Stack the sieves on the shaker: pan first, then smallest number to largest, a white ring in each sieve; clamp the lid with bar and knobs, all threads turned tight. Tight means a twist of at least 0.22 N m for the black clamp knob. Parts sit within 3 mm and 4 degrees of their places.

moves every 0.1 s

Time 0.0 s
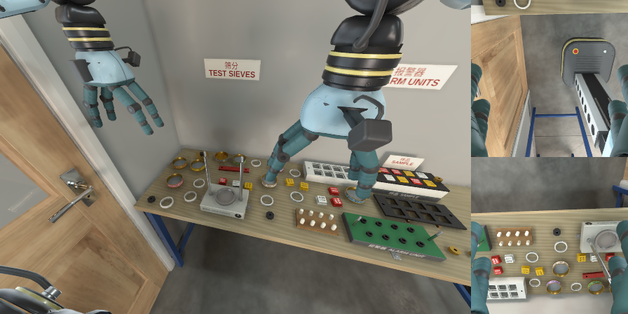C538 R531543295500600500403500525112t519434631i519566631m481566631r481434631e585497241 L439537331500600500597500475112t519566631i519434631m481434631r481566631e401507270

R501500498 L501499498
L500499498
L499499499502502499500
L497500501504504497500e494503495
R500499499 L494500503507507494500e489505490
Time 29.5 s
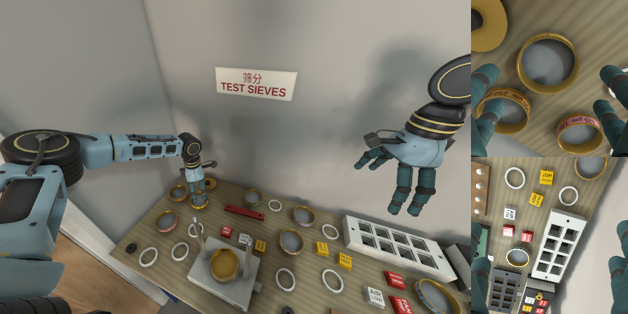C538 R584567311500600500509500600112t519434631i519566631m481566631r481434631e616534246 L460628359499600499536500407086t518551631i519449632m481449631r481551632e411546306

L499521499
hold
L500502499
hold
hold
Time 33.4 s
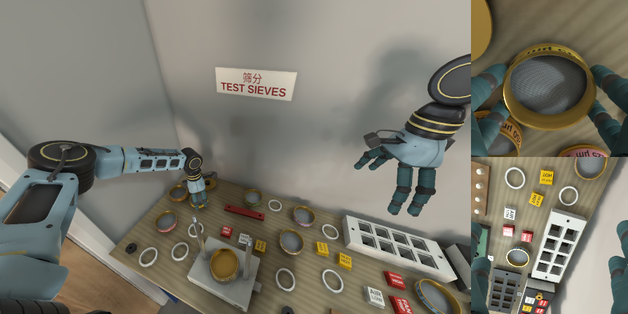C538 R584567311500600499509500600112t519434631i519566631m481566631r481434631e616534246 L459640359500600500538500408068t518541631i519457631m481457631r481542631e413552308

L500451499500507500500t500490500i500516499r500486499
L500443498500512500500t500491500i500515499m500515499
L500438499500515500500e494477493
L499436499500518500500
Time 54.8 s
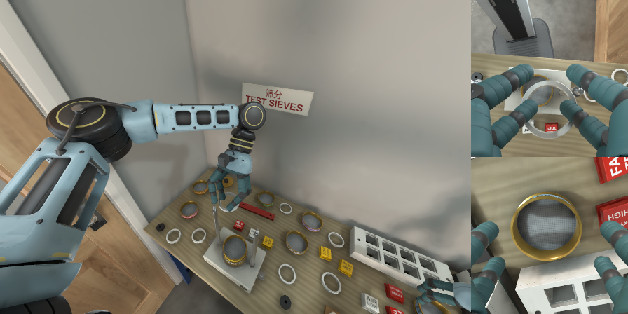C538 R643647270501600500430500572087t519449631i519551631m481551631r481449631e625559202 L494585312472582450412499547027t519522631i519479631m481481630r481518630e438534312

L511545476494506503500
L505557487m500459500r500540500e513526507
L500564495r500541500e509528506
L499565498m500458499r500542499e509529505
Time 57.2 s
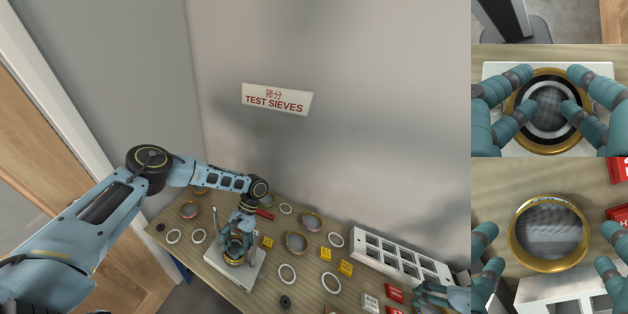C538 R644654269500600500430500572087t519449631i519551631m481552631r481449631e625560206 L497638306468579447415500552027t519522631i519479631m481481630r481518630e449560315

R499513500500500500500 L499502499
R499508499
hold
hold
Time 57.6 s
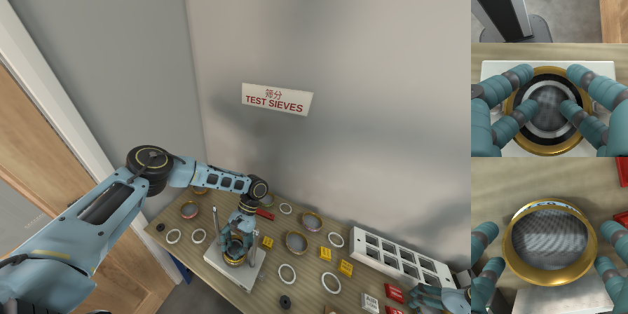C538 R644658269500600499430500572087t519449631i519551631m481552631r481449631e626560208 L497639306468579447414500552027t519522631i519479631m481481630r481518630e449561315

hold
Rt500506500i500494500m500494500r500506500 Lt500495500i500505500m500480504r500520504
Ri500489500m500489500r500511500 Lm500497502r500503502
Rt500506500i500495500m500495500r500505500 Lt500495500i500505500m500502501r500498501
Rt500506500i500495500m500495500r500505500 Lt500498500m500501500r500498500
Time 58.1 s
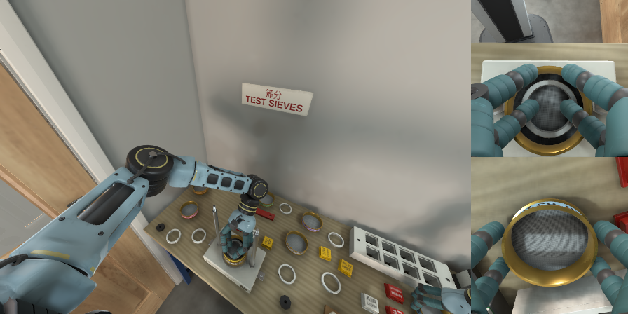C538 R644658269500600500430500572074t519454631i519545631m481544631r481456631e625560208 L497639306468579447414500552018t519517631i519483631m481482631r481518631e449561315

Rt500502500 Lt500495498i500508497m500508497r500492497
Rt500505500i500491500m500491500r500509500 Lt500491497i500513495m500514495r500486495
Rt500509500i500484499m500485499r500515499 Lt500489496i500516494m500516494r500484494
Rt500511500i500481499m500482499r500518499 Li500512495m500512495r500488495
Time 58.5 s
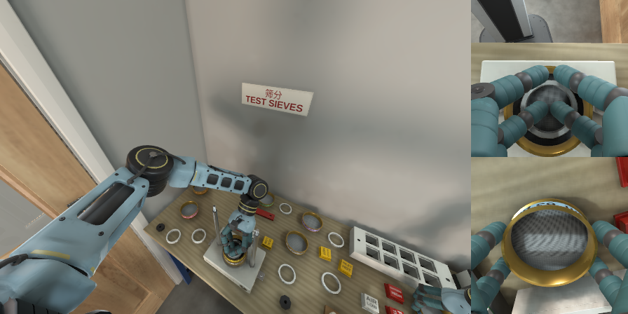C538 R644658269500600500430500572070t519457631i519543631m481542631r481457631e625560208 L497639306468579447414500552000t519509629i519494627m481493628r481507628e449561315

R498496499m500484499 L499498499t500505503i500492504m500493504r500508504
R498484499 L498490499t500506503i500490504m500492504r500508504
R498469500500499500500 L498480499
R494455501500496500500 L498474499r500504501
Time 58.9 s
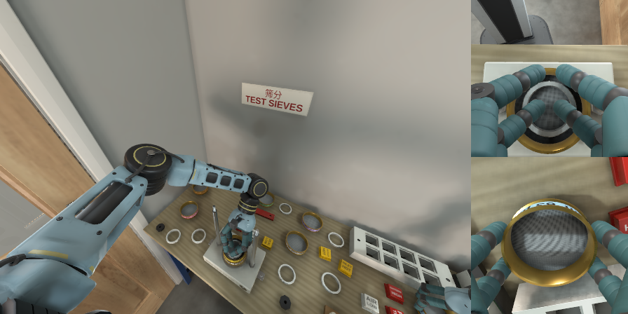C538 R644653269500600500430500572069t519457631i519543631m481542631r481458631e625559205 L497636306468579447414500552009t519513631i519488630m481488631r481513631e448559315

R487447502500493500500 L498474499
R473447506500490500500e495500484 L499482499
R463454509500489500500e497501490 L499491500e501494501
R469471508e499502497
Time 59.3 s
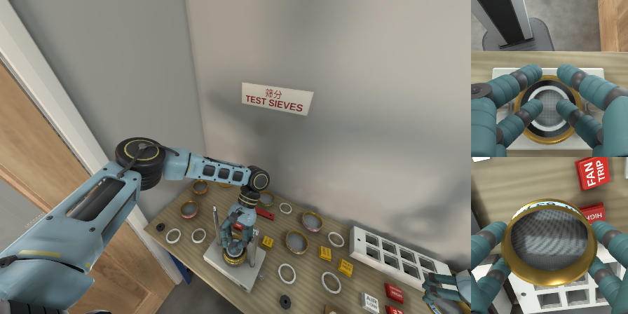C538 R636635272501600500423500564069t519457631i519543631m481542631r481458631e624558199 L497629306468579448414500552012t519514631i519486631m481486631r481514631e447555316

R483486504
hold
hold
hold
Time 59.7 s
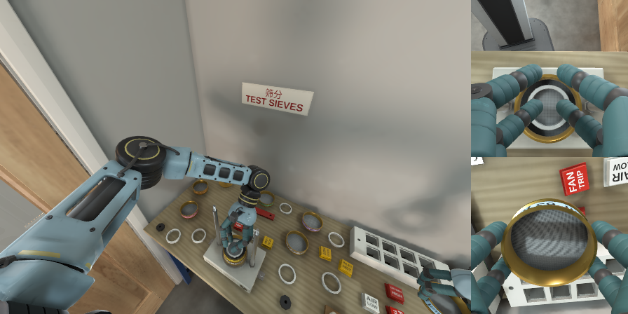C538 R632632272500600500421500562069t519457631i519543631m481542631r481458631e624559198 L497629306468579447414500552012t519514631i519486631m481486631r481514631e447555316

R486493503500497500500 L498486499t500499500i500501500m500501500r500499500
R473486507500495500500 L498471499t500496499i500506498m500507498r500494498
R459479510500492500500 L498455499t500499500i500501500m500501500r500499500e493477499
R452475512500490500500 L499446499t500496499i500505498m500506498r500494498e494474498
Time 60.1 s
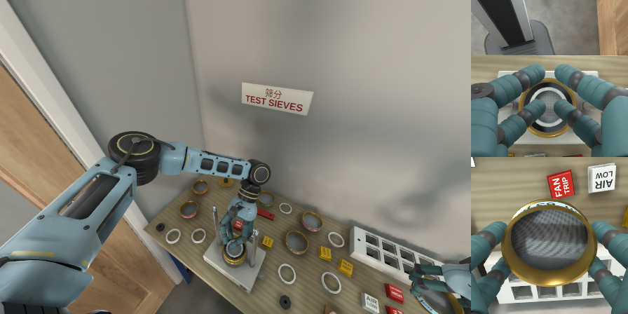C538 R625628275500600500418500557069t519457631i519543631m481542631r481458631e624558199 L497620306468579448414500552006t519512631i519489630m481489630r481511630e445551315

R447472513500488500500 L499440499t500501501i500499501m500498501r500501501e493470496
R444471514500487500500 L498437500e494471495
R442470514500486501500 L495435502m500497501e493472494
R442470515500486501500 L490438505499499500500t500501500e490476494
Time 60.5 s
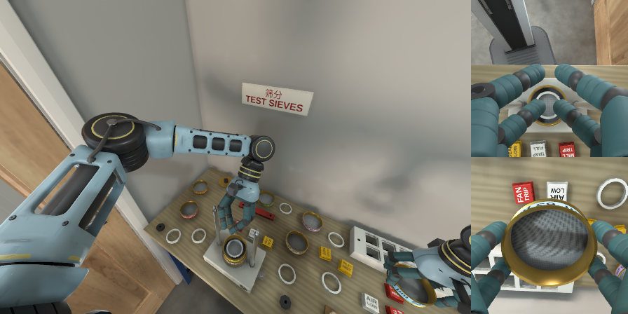C538 R605618280501600500410501544069t519457631i519543631m481542631r481458631e625557206 L497598307468579448414500552008t519512632i519488631m481488631r481512631e442540314

R442470515500485501500 L478450513499493500500e477483494
R441470515500485501500 L465465520499486500500e465489493
R441470515500484501500e498480549 L457481525499480500500e458496492
R440470515500484500500 L454493527500478501500
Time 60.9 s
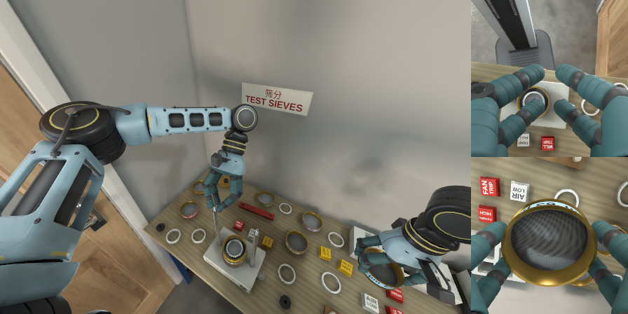C538 R585608285500600500404500527069t519457631i519543631m481542631r481458631e626552221 L487584313476579443408500539008t519513631i519488631m481488631r481512631e431535311

R441470515500484500500 L456502526500477501500
R442471514500484501500 L459509524500478501500
R442471514500484501500 L464516521500478500500
R442471515500484501500e474475552 L468523518500478500500
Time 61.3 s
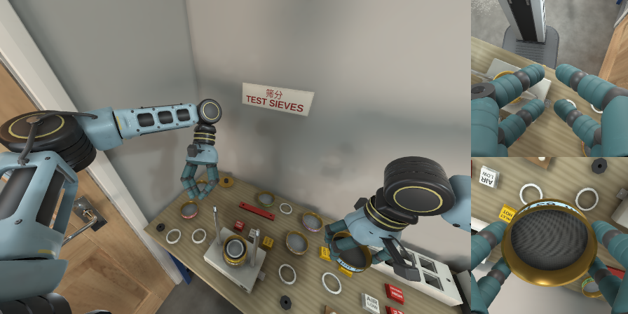C538 R565598291501600500400501507069t519457631i519543631m481542631r481458631e622544240 L473586322493579439401500512008t519513631i519488631m481488631r481512631e417538308

R441471515500484501500 L473529514500478501500e476512491
R440473515500484501500 L479534511500477501500
R439476515500484501500 L486538507501477500500
R438481516500485501500 L491540503501478500500
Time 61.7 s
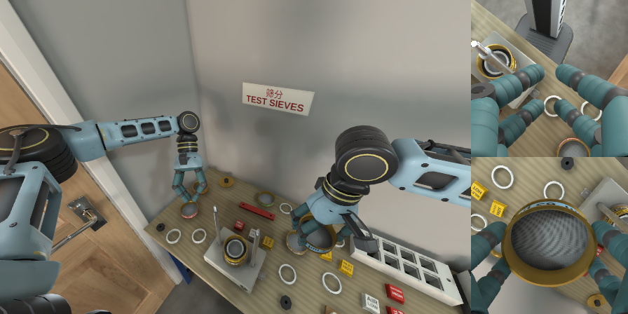C538 R544588296501600500401501487069t519457631i519543631m481542631r481458631e609535258 L466598326510578439401500483008t519513631i519488631m481488631r481512631e409543304

R437485516500486501500e451487542 L495541500501478500500
R436488516500486501500e448489538 L497541499501478500500
R436492516500486501500e445493534 L499541499501477500500
R436497516501487502500e443497530 L499542498501477500500
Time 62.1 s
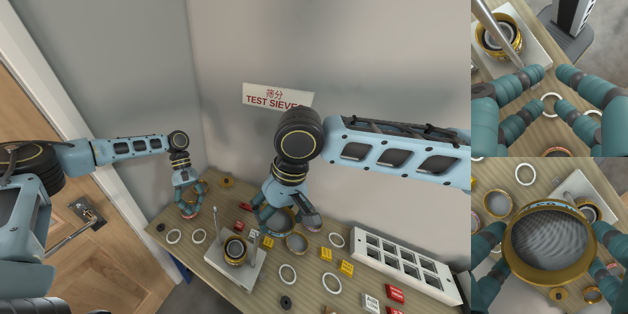C538 R522584302502600499405501470069t519457631i519543631m481542631r481458631e591531272 L465614327526579444410500457008t519513631i519488631m481488631r481512631e403549301

R439508515501489502500e445503525 L499543498500477500500
R445520514501491501500e449509521 L500543498501477500500
R460538510501494501500e463518517 L500545497501478500500
R477552506e479524513 L500545498501478500500
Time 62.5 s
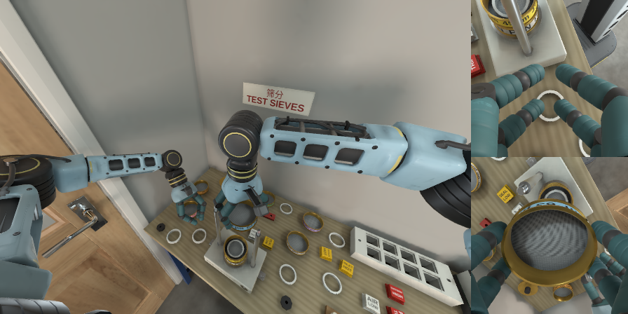C538 R502590308502600499409501459069t519457631i519543631m481542631r481458631e573533280 L465629327541579454426500433008t519513631i519488631m481488631r481512631e399555298

R491561502e491528510 L500544497501480500500
R498563500e496528508 L501540498501482500500
R500560498e496527507 L501535498501485500500e496516496
R501555498e497525505 L500529498500488500500
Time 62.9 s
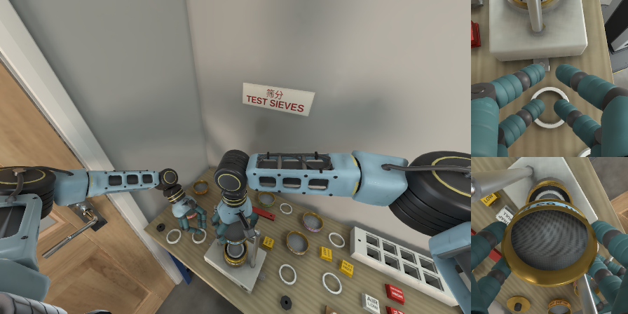C538 R499612308501600500409501458069t519457631i519543631m481542631r481458631e570543283 L465645327550579464443500418008t519513631i519488631m481488631r481512631e397560296

R501548499e496523504 L499518498500492500500
R501541499
R501533499 L500501499
R501526498
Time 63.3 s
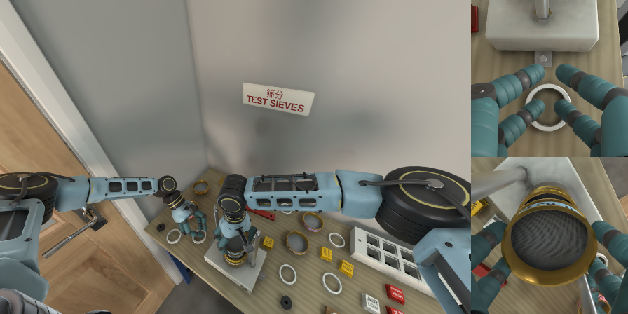C538 R499628308501600500409501458069t519457631i519543631m481542631r481458631e569551284 L465650327553579468449500414008t519513631i519488631m481488631r481512631e396562295

R501515499
hold
hold
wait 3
R502500498 L502499499
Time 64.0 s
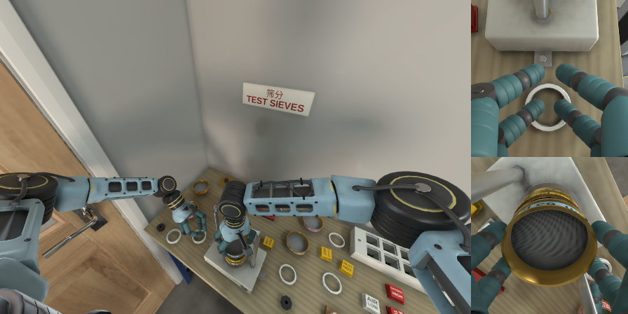C538 R499632309501600500409501458069t519457631i519543631m481542631r481458631e568553285 L465650327553579468449500414008t519513631i519488631m481488631r481512631e396562295

L503499498
hold
R501499498
R501499498
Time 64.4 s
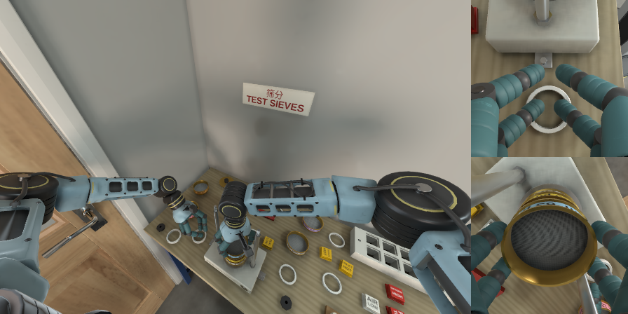C538 R500632308501600500409501458069t519457631i519543631m481542631r481458631e568553285 L465650327553579468449500414008t519513631i519488631m481488631r481512631e396562295

hold
hold
R501504500 L501507499
R501509500 L501515499
R501511500 L501519499
